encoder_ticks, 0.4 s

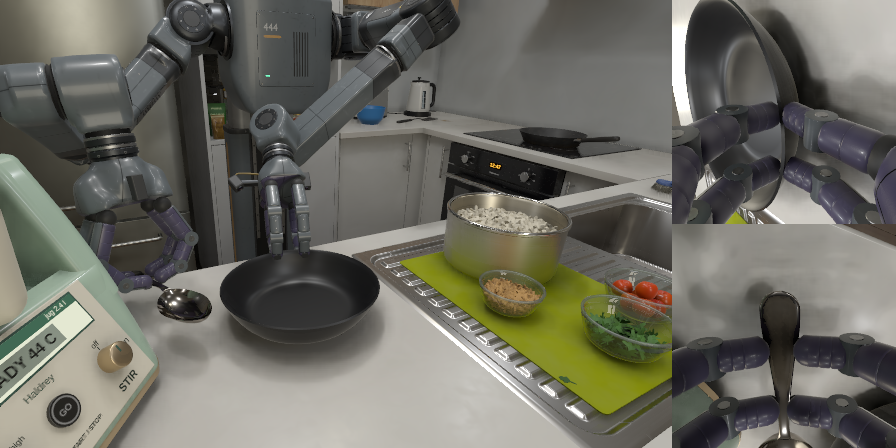R joints 19 42 2 90 -133 98 69, 647 -418 942, 22 8 -97, -35 94 0, 14, tips 22 -18 155, 22 16 156, -22 11 156, -22 -13 156. L joints 99 2 -129 103 29 -62 120, 638 -203 945, 76 -20 -62, -60 16 -78, 0, tips 22 6 174, 22 -12 176, -22 -10 176, -22 8 175. Torso joints 689. Camera 1194 -420 1244, -81 44 -39, 47 88 3
2267,2530,2076,3074,530,3167,2833,14,22,-18,155,22,16,156,-22,11,156,-22,-13,156,3171,2067,581,3217,2379,1340,3410,0,22,6,174,22,-12,176,-22,-10,176,-22,8,175,689

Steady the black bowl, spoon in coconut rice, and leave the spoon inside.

2280,2566,2072,3099,573,3194,2857,0,22,-15,155,22,12,154,-22,7,154,-22,-8,154,3169,2066,579,3215,2375,1341,3413,0,22,-14,162,22,23,156,-22,25,154,-22,-25,155,689
